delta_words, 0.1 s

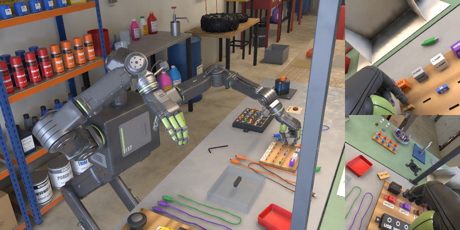R -33 491 893, 0 100 0, 76 0 -65, 96, tips 15 -12 123, 21 106 124, 4 106 125, -13 107 122, -28 104 102. L 463 778 1278, 4 100 -2, -88 5 48, 5, tips 15 -33 124, 16 -61 125, 6 -44 74, -10 -41 66, -21 -39 60. Base. Camera 1676, -2 44 90, 100 5 0

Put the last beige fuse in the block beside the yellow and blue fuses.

R right 0t500500500 L down 4 open 1t500500500i500499500m500500500r500500499l500500500 B500500500
